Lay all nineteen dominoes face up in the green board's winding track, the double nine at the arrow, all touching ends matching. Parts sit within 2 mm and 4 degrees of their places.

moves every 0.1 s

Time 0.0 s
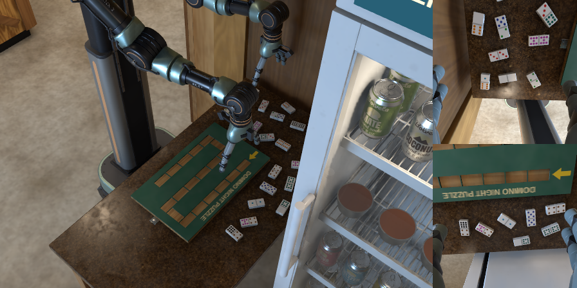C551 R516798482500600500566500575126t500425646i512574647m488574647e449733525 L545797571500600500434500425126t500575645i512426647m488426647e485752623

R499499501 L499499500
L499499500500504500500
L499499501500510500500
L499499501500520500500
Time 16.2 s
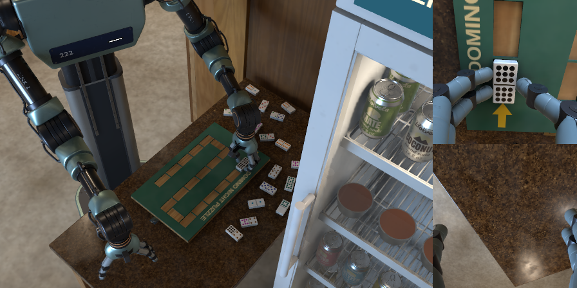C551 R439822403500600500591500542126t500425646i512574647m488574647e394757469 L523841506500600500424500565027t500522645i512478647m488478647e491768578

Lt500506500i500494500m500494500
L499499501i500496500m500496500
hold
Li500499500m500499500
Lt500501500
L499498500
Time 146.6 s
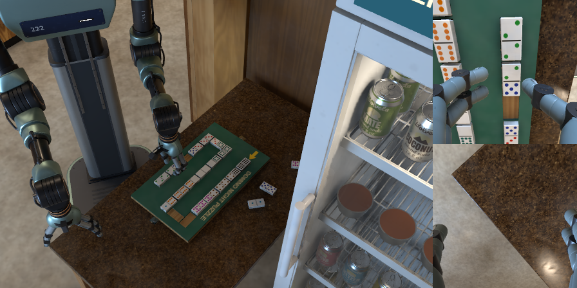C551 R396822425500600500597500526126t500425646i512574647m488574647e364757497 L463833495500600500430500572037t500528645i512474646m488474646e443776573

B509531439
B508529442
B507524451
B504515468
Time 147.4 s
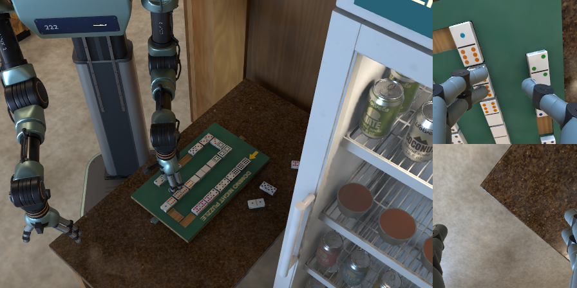C551 R382822425500600500600500507126t500425646i512574647m488574647e365757502 L462834481500600500445500584037t500528645i512474646m488474646e456776561

hold
hold
hold
hold
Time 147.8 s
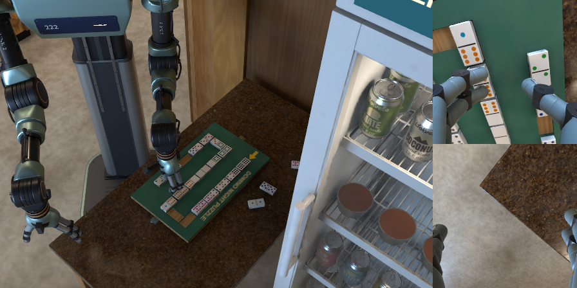C551 R383822424500600501600500507126t500425646i512574647m488574647e365757502 L462834481500600500445500584037t500528645i512474646m488474646e456776561

hold
L507499503500495500500
L516499505500490500500
L527500507500483500500
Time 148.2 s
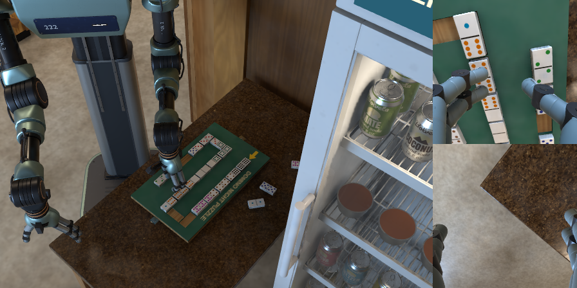C551 R382822424500600500600500507126t500425646i512574647m488574647e365757502 L465834482500600500439500580037t500528645i512474646m488474646e460776561

L536500509500477500500
L543500511500472500500
L547499512500470500500
L549499512500469500500
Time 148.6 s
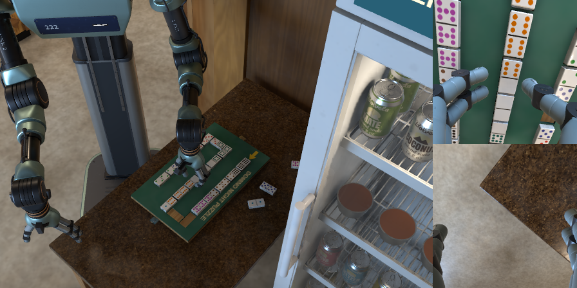C551 R383822425500600500600500507126t500425646i512574647m488574647e365757502 L483834486500600500414500551037t500528645i512474646m488474646e480773565

L550499513500468500500
L548499512500468500500
L549499512500467500500
L548499512499468500500
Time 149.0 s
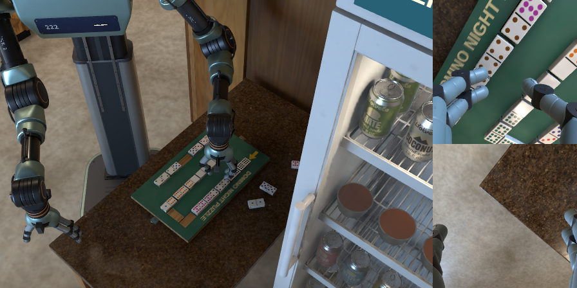C551 R383822425500600500600500507126t500425646i512574647m488574647e365757502 L504834491500600500400500506037t500528645i512474646m488474646e503763569

L549498513500468499500
L549498513500468499500
L550499512500468500500
L548499512500469500500
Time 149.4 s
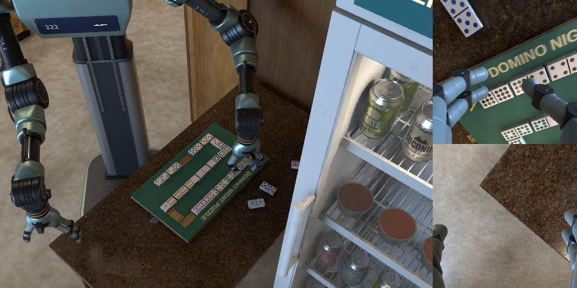C551 R383822425500600500600500507126t500425646i512574647m488574647e365757502 L526834496500600500409500459037t500528645i512474646m488474646e518750571

L548499512500469499500
L549498513500468499500
L548498513500468500500
L548498512500468500500
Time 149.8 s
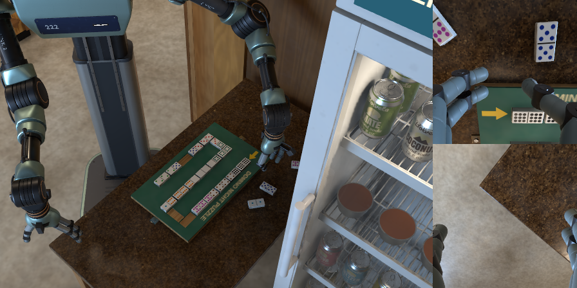C551 R383822424500600500600500507126t500425646i512574647m488574647e365757502 L547834501499600501437500423037t500528645i512474646m488474646e526741569

L549499512500468499500
L544500511500472499500
L538501510500475499500
L528502508500481499500
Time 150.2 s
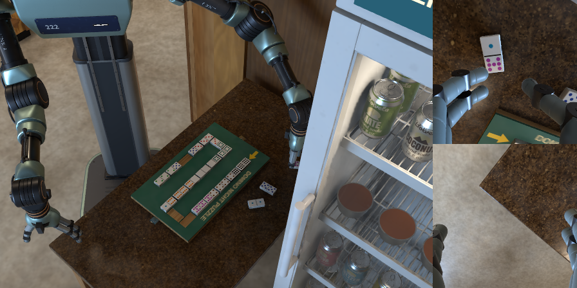C551 R383822424500600500600500507126t500425646i512574647m488574647e365757502 L566834505499600500475500403037t500528645i512474646m488474646e527739564

L520502507500486499500
L509501504500493499500
hold
hold
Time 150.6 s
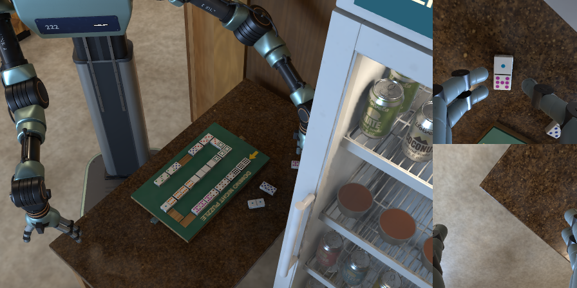C551 R383822424500600500600500507126t500425646i512574647m488574647e365757502 L572836506500600500488500401037t500528645i512474646m488474646e527741562

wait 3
L500498501
hold
L499497501
hold
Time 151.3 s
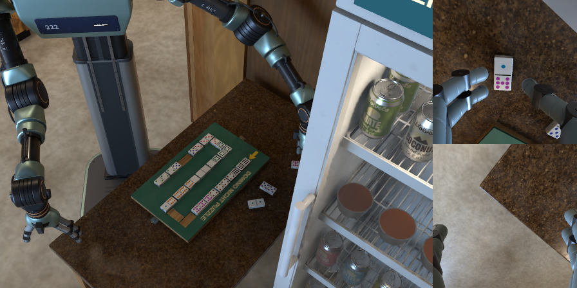C551 R383822424500600500600500507126t500425646i512574647m488574647e365757502 L572835507500600501487501401037t500528645i512474646m488474646e527740562

hold
L496509502t500497500i500502500m500502500
L494518504499499500500
L495520503i500502500m500502500
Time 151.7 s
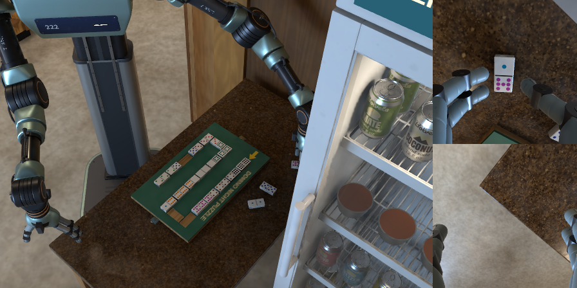C551 R383822424500600500600500507126t500425646i512574647m488574647e365757502 L571839507500600500488500401034t500526645i512475646m488475646e525743561

L498515502t500498500i500502500m500502500
L499509501t500498500i500502500m500503500
L499503501t500496500i500504500m500505500
L499500501t500496500i500504500
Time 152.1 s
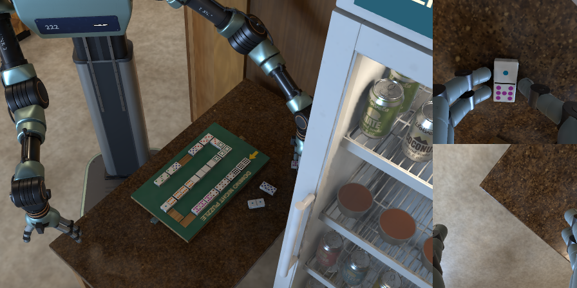C551 R383822424500600500600500507126t500425646i512574647m488574647e365757502 L570844507500600500488500401029t500523645i512477646m488478646e523746558

Lt500496500i500504500m500505500
Lt500496500i500504500m500505500
Lt500501500i500504500m500499500
Lt500498499i500501499m500502499
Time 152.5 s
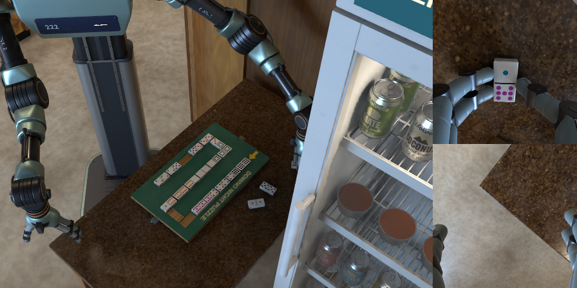C551 R383822425500600500600500507126t500425646i512574647m488574647e365757502 L570844507500600500488500401023t500521646i512480647m488481647e523746558

Lt500493498i500504499m500505498
L499497501t500488496i500506498m500508497
L499490501i500507498
L498483500500501500500i500508498m500509498
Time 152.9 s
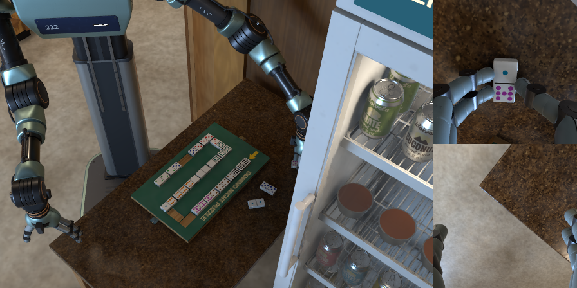C551 R383822424500600500600500507126t500425646i512574647m488574647e365757502 L571843507500600500488500401022t500519645i512481646m488481646e523745559

L492484497500505500500
L484489493500510500500
L474495487500516500500
L465497482500523500500
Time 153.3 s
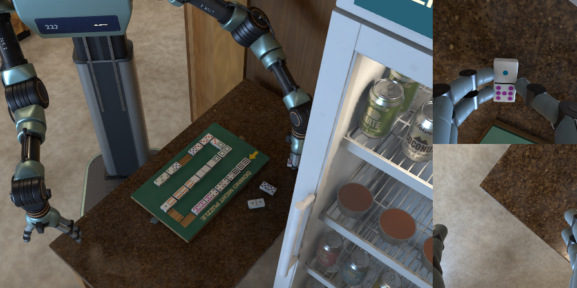C551 R383822425500600500600500507126t500425646i512574647m488574647e365757502 L564839504500600500474500403021t500519645i512481646m488481647e525743563

L458499478500527500500
L454499476500530501500
L453496474500531501500
L454495475500531500500
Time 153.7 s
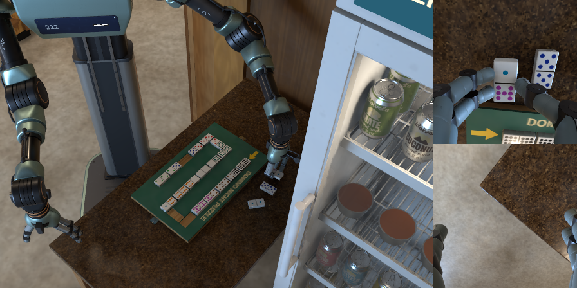C551 R383822424500600500600500507126t500425646i512574647m488574647e365757502 L546838494500600500436500423021t500519645i512481646m488481647e520749563

L453496474499531500500
L452497474500531500500
L452494475500531500500
L451492474500532501500
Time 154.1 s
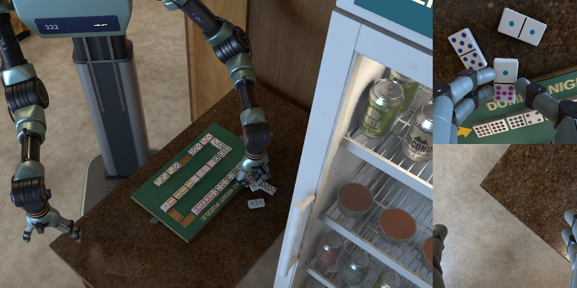C551 R383822424500600500600500507126t500425646i512574647m488574647e365757502 L526837482500600500409500459021t500519645i512481646m488481647e510759558

L452494474500532501500
L453497474500531500500
L452498475500531500500
L452498474500532500500
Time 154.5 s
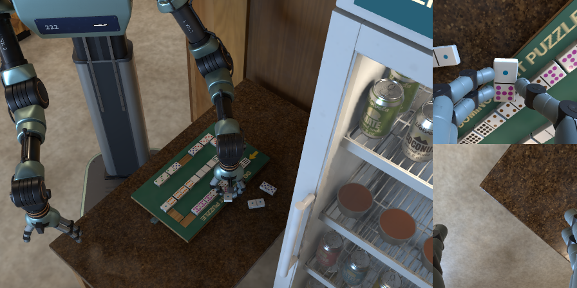C551 R383822424500600500600500507126t500425646i512574647m488574647e365757502 L506836471499600500400499504021t500519645i512481646m488481647e495768549

L453496475500531500500
L452494475499531500500
L456493477499529500500
L462494479500526500500
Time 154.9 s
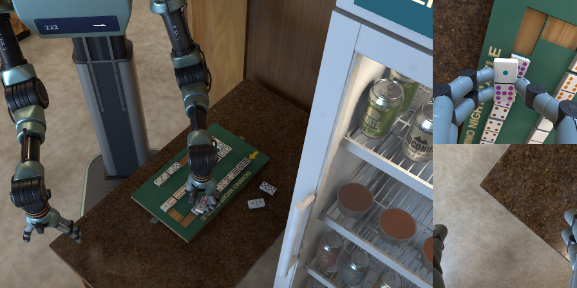C551 R383822424500600500600500507126t500425646i512574647m488574647e365757502 L487834460500600500412500547021t500519645i512481646m488481647e479772540

L470495484500520500500
L479496490500514500500
L489497496500507500500
hold
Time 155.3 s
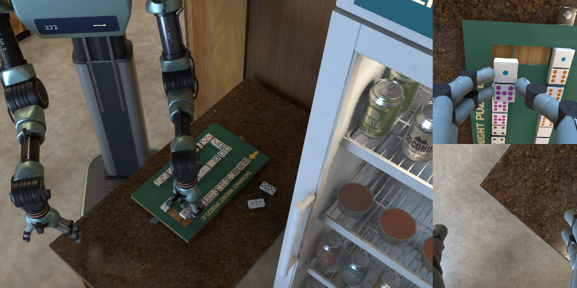C551 R383822424500600500600500507126t500425646i512574647m488574647e365757502 L478833455500600500424499565021t500519645i512481646m488481647e470772534

hold
hold
hold
hold
L500500501
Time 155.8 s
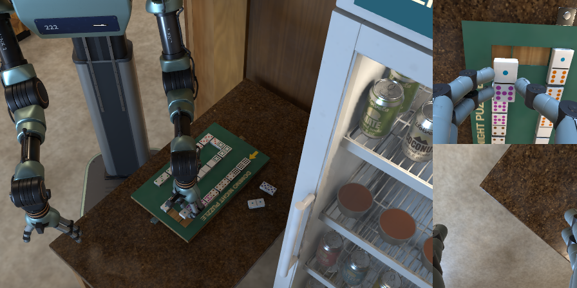C551 R383822424500600500600500507126t500425646i512574647m488574647e365757502 L478833455500600500424499565021t500519645i512481646m488481647e470772534

hold
hold
hold
L499506496499500499500
L499513493
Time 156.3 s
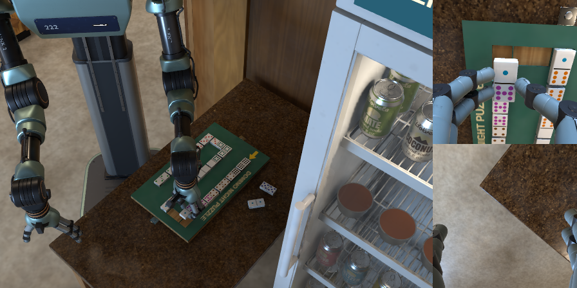C551 R383822425500600500600500507126t500425646i512574647m488574647e365757502 L478834454500600500424500565021t500519645i512481646m488481647e470772534

L498515494499501499500
L499514498t500493498i500506498m500506498
L499510501t500498499i500502499m500502499
L499505501t500501500i500499500m500499500
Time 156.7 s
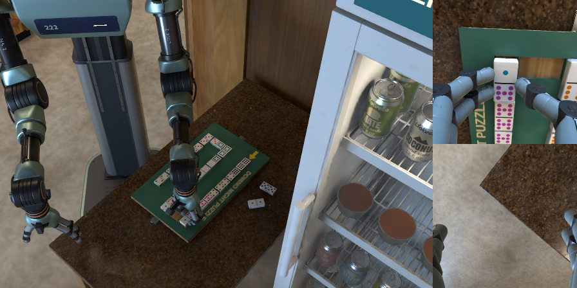C551 R383822424500600500600500507126t500425646i512574647m488574647e365757502 L478840453501600500425501566022t500520645i512481646m488481647e469772532

Lt500502500i500498500m500498500
Lt500503500i500497500m500497500
L500499501t500504500i500496500m500496500
Lt500505500i500494500m500494500
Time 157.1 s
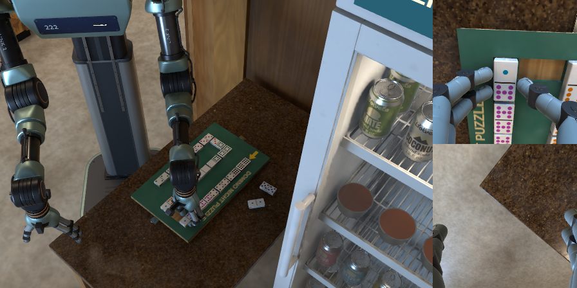C551 R383822424500600500600500507126t500425646i512574647m488574647e365757502 L478841453501600499425501566028t500523645i512478647m488478647e469772532

Lt500504500
Lt500504500i500497500
L500498501t500502500
L500491501
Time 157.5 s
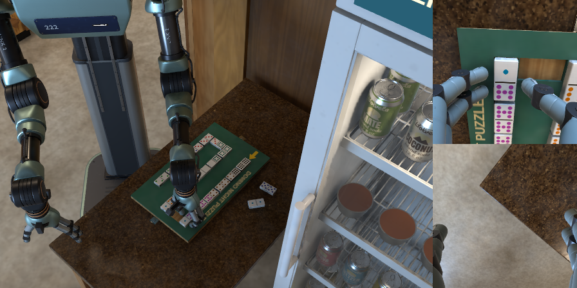C551 R383822424500600500600500507126t500425646i512574647m488574647e365757502 L478841453501600499425501566037t500528645i512473647m488473647e469772532

L500485501
L506485503500502500500
L515489506501505500500
L526491509501509500500
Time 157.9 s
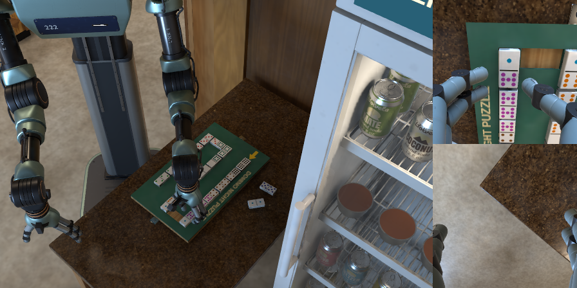C551 R383822424500600500600500507126t500425646i512574647m488574647e365757502 L481835453501600500427501568038t500528645i512473647m488473647e472772533

L535493511500512500500
L542496513500515500500
L545498514500516500500
L547499515500517500500
